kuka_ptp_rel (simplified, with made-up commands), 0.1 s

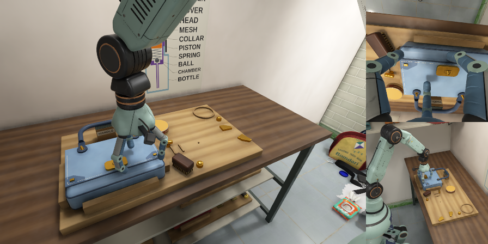R joints -28 18 111 -7 42 -33, 375 209 117, 0 0 -100, 41 91 0, 90, tips 0 -58 147, 44 25 147, -43 25 147. Torso joints 201. Base. Camera 12 278 462, 73 -40 -56, -45 -89 4

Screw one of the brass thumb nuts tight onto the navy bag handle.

PTP_REL {A1 0.78, A2 -0.50, A3 0.68, A4 0.22, A5 -0.20, A6 -1.61}
GRIP(71.2)
SET_thumb({thumb_x 0.0, thumb_y 2.9, thumb_z 0.0})
SET_index({index_x -3.3, index_y -1.9, index_z 0.0})
SET_middle({middle_x 3.0, middle_y -1.8, middle_z 0.0})
